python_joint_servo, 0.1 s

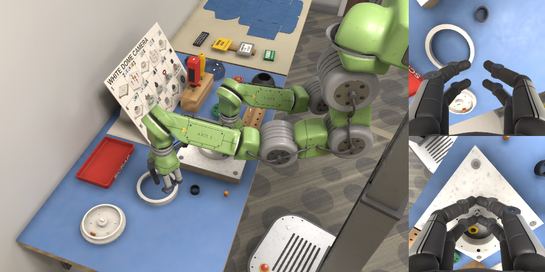R joints -49 17 11 81 126 141 115, 383 151 83, 0 0 -100, 50 87 0, 0, tips 18 -8 146, 18 6 146, -18 7 146, -18 -6 146. L joints 30 -17 73 49 49 -133 3, 441 406 130, 0 0 -100, -96 28 0, 19, tips 18 18 146, 18 -18 146, -18 -18 146, -18 18 146. Torso joints 825. Base. Camera -27 900 1042, 38 -57 -72, -82 -57 2
right.servo_j([-0.856, 0.297, 0.193, 1.415, 2.191, 2.454, 1.999])
right.gripper.move(0.000)
right.move_thumb(0.018, -0.008, 0.146)
right.move_index(0.018, 0.006, 0.146)
right.move_middle(-0.018, 0.007, 0.146)
right.move_ring(-0.018, -0.006, 0.146)
left.servo_j([0.523, -0.295, 1.276, 0.858, 0.859, -2.327, 0.056])
left.gripper.move(0.019)
left.move_thumb(0.018, 0.018, 0.146)
left.move_index(0.018, -0.018, 0.146)
left.move_middle(-0.018, -0.018, 0.146)
left.move_ring(-0.018, 0.018, 0.146)
torso.move(0.825)
base.move(0.000, 0.000, 0.000)

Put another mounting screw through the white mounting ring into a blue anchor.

right.servo_j([-0.848, 0.277, 0.239, 1.428, 2.129, 2.535, 1.929])
right.move_thumb(0.018, -0.009, 0.146)
right.move_index(0.018, 0.007, 0.146)
right.move_middle(-0.018, 0.008, 0.146)
right.move_ring(-0.018, -0.008, 0.146)
left.servo_j([0.523, -0.296, 1.277, 0.858, 0.860, -2.327, 0.057])
left.gripper.move(0.020)
left.move_index(0.018, -0.019, 0.147)
left.move_middle(-0.018, -0.017, 0.146)
left.move_ring(-0.018, 0.019, 0.146)
